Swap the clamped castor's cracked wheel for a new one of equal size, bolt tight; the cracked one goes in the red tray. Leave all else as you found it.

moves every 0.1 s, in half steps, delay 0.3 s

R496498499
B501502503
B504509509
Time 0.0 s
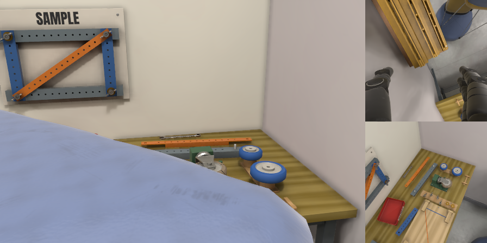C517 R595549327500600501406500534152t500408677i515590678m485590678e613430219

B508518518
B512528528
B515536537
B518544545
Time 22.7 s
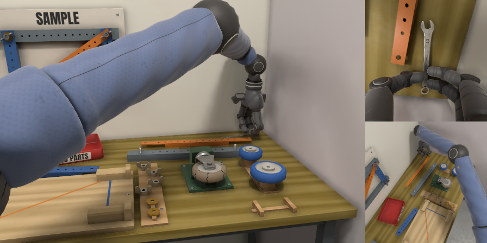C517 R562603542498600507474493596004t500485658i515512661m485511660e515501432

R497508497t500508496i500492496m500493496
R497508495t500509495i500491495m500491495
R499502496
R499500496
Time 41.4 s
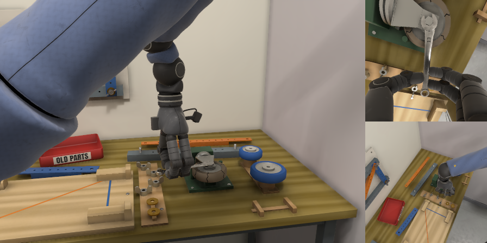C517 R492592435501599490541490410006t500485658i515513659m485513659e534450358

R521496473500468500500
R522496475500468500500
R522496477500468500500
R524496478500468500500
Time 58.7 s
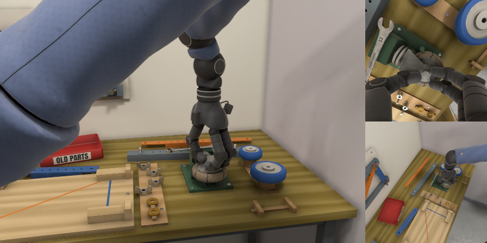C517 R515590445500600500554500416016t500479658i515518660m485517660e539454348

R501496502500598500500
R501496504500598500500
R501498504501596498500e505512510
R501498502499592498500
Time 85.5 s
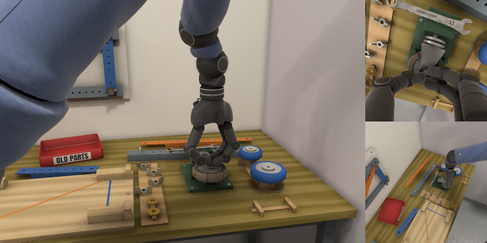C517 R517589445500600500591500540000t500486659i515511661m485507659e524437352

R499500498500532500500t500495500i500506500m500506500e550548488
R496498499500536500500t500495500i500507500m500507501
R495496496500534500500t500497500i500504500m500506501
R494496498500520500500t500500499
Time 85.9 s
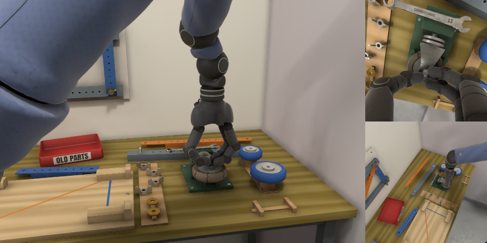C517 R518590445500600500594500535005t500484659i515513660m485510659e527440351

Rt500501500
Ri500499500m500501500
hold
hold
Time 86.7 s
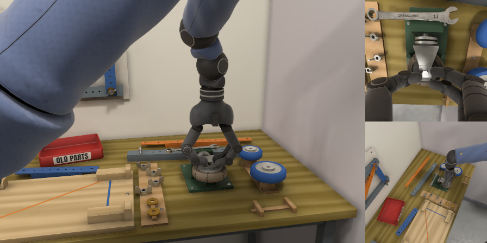C517 R517590445500600500599500515014t500481659i515517660m485517660e532445350

Rt500499500i500499500m500495500
Ri500500499m500495500
Rt500502498i500497498m500500499
R499496498t500505497i500495497m500499498
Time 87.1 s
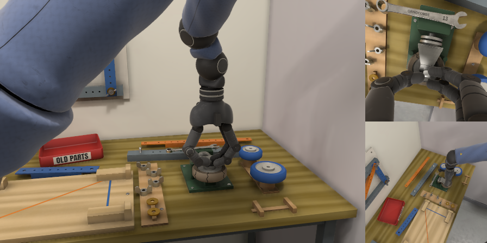C517 R517590445500600500596500528004t500486659i515513661m485511660e530444350

R499488498t500508496i500493497m500498497
R499480498m500497498
R499470498t500506497
R499456498t500504497i500495498m500500501
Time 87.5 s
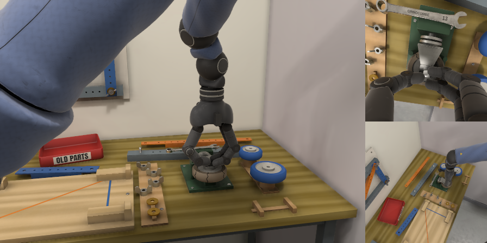C517 R517590444500600500596500528002t500486658i515512660m485508659e530444350

R497440497i500494497m500500502e505498476
R494428498t500508494i500493497m500498501e518510468
R502450501500504500500t500505498e517514484
R510474507500508500500m500497499
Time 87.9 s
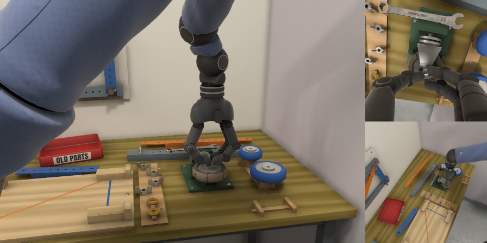C517 R517586445500600499596500528000t500486661i515509660m485506658e529442349

R508488507t500503499i500498499
Ri500497499m500497499
R499496498t500503498i500497498m500497499
Rt500503499i500497499
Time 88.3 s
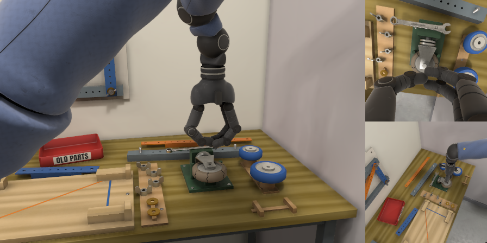C517 R518576445500600501597500525000t500492657i515505659m485505659e531443343

Rt500499500i500501500m500500501
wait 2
Rt500501500i500499500m500500499
hold
R499496498500506500500t500500501i500501500m500501500
R499498498500518500500t500495500i500506500m500506500
R498500499500534500500t500491501i500510501m500510501
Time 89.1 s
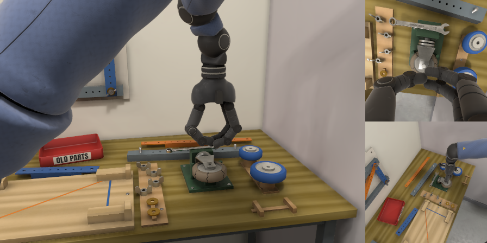C517 R518576446500600500597499525000t500491658i515506659m485505660e531442344

R498502499500548500500t500490500i500510500m500511500
R496504499501564498500i500507500
R496506501501578498500t500497500
R496506501500588500500
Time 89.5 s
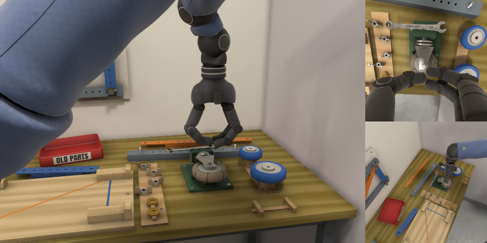C517 R518576446500600500599500511001t500487658i515511660m485510660e532444344

R496506501500594500500
R496508501501598498500
R496508501501600498500
R494506500500600500500
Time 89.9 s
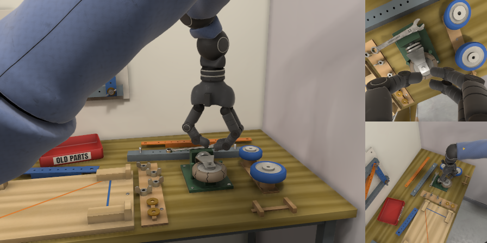C517 R518578446500600500590500457014t500481658i515517660m485518660e536449344

R496506501500598500500
R496506501501598498500
R496508501501600498500
R496508501500598500500
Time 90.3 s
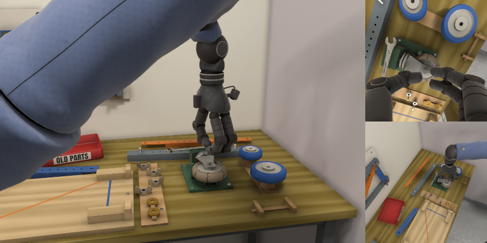C517 R517580447500600500538500408015t500481659i515517660m485518660e542456345

R496506501500598500500
R496506501501592498500e511520512
R496506501499580498500e490488514
R496506501500568500500e488486511
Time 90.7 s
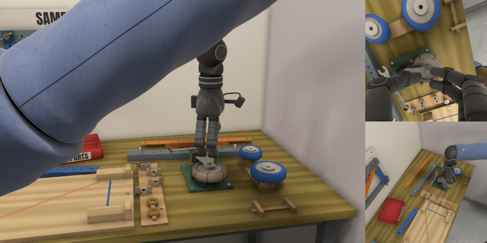C517 R517582447500600500467500406015t500481659i515517660m485518660e547464346

R496504499500554500500
R499504498500540500500
R501506498500530500500
R498504499500522500500
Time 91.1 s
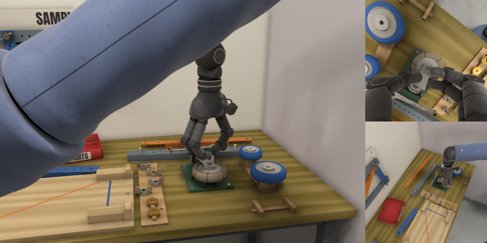C517 R516585448500600500418500442015t500481659i515517660m485518660e546463348

R496502499500516500500
R496504499501510498500
R499504498
R499502498
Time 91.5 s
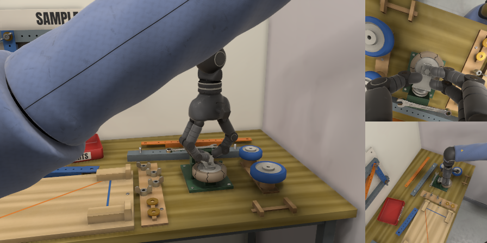C517 R516586448500600500407500464015t500481659i515517660m485518660e548466348

R499500498502500501500
hold
hold
hold
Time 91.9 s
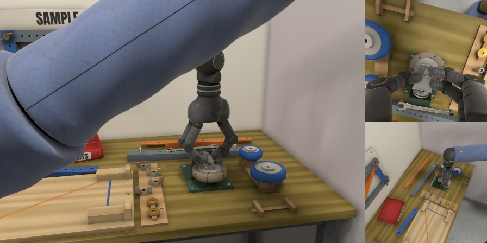C517 R516588448500600500405500468015t500481659i515517660m485518660e548467349

hold
hold
R501496498
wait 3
R498502499
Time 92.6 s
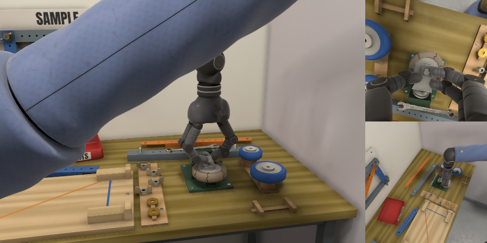C517 R516588448500600500405500468015t500481659i515517660m485518660e549467348

R496506501
R496506499
R497504497
hold
R499498498
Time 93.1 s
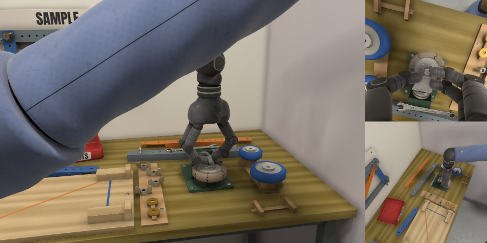C517 R516589449500600500405500468015t500481659i515517660m485518660e549468349

hold
hold
R498496499498498499500t500506500i500495500m500495500
hold
R499498498500498500500t500506500
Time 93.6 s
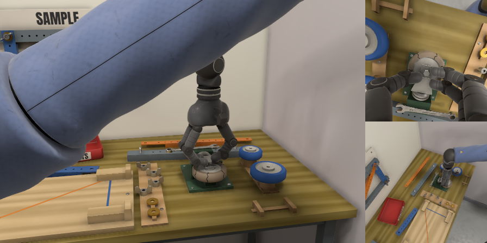C517 R516590449500600500405500468015t500481659i515517660m485518660e549468349

Rt500504500i500501500m500495500
Rt500501500i500501500m500495500
R499496498500496500500t500498500
R497496497500476500500t500500499i500499500m500501500
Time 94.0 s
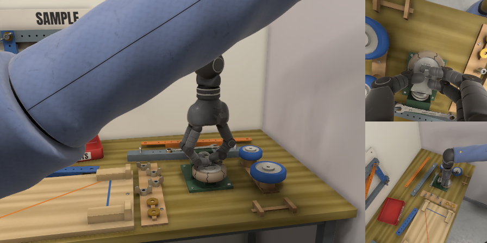C517 R516590449500600500406500467005t500487659i515514660m485513660e549468350

R495498496500452500500t500503498i500497499m500500499
R495498494500428500500t500505497i500496498m500498498
R495496494499412502500t500507496i500494497m500495497
R494496492499404502500i500494497
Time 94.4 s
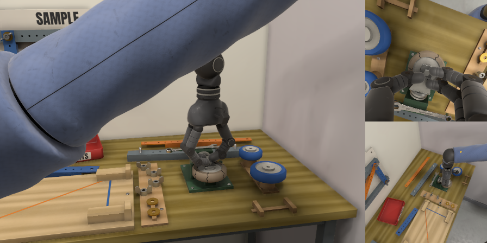C517 R515590449500600500410500456004t500486658i515515660m485510660e549467350

R497496491501402502500t500506497i500493497m500496499e484474497
R497496491501402502500
R497496489502402501500t500504499i500494498m500500501
R499496489500402500500t500501500i500497499m500502502
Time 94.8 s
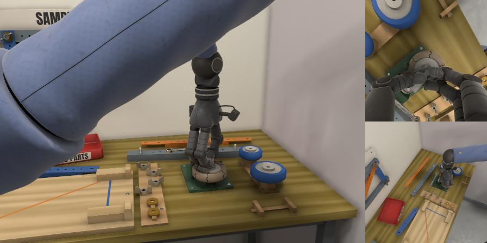C517 R515590448500600499456499410000t500489657i515514660m485506657e546463350

R501498490499402502500m500503501
R503498490499402502500
R505498491501402502500
R506498494501404502500
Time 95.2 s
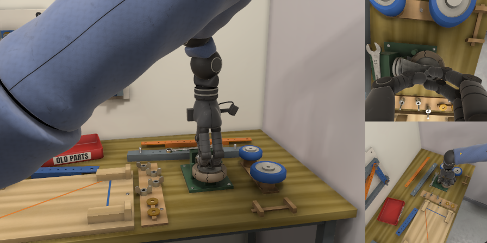C517 R514589446500600499527499404000t500489658i515514660m485506658e541457350

R506498494502404501500e477476506
R506498495500402500500
R507498498500402500500
R507498498499402502500
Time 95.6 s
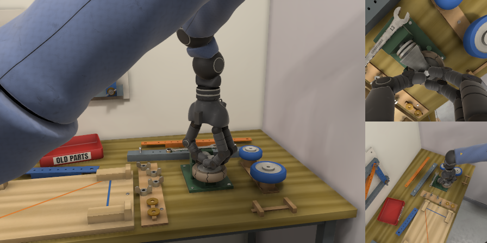C517 R515589445500600500584500446000t500488658i515513660m485508658e538451349

R507496498501412502500
R506496500501426502500
R504494501500454500500
R502492501500482500500
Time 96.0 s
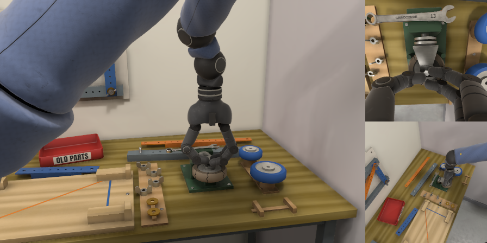C517 R516589445500600499599500515000t500488658i515513660m485508658e532445350

R500492500i500498499
hold
hold
Rt500502499i500499499
